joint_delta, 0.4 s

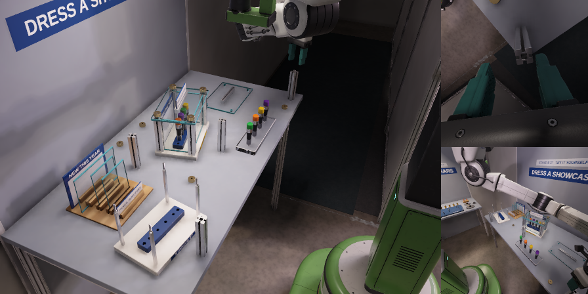R joints 39 65 78 67 -63 -91 14, 469 -553 206, -1 1 -100, 89 -46 -1, 50. Torso joints 568. Base. Camera 134 971 906, 32 -72 -61, -91 -42 1

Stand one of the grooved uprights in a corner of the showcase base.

R508503496488503506506500 B500500500
